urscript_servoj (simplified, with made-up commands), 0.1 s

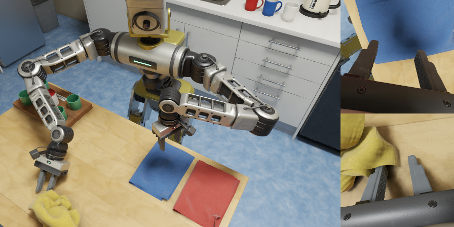R joints 82 38 -107 97 -155 55 89, 598 -166 818, 76 0 -64, 0 -100 0, 32. L joints 87 59 -74 133 -81 102 -45, 312 201 949, -1 0 -100, 87 -50 -1, 55. Torso joints 347. Base. Camera 832 422 1691, -64 -27 -72, -40 92 1
right: servoj([1.4243, 0.6670, -1.8662, 1.6861, -2.7001, 0.9564, 1.5506])
right: rq_move(181)
left: servoj([1.5223, 1.0269, -1.2838, 2.3175, -1.4102, 1.7724, -0.7909])
left: rq_move(129)
set_torso([0.347])
set_base([0.000, 0.000, 0.0000])

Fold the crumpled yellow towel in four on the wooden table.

right: servoj([1.4319, 0.6594, -1.8838, 1.6787, -2.7157, 0.9518, 1.5694])
left: servoj([1.5214, 1.0275, -1.2842, 2.3175, -1.4111, 1.7716, -0.7915])
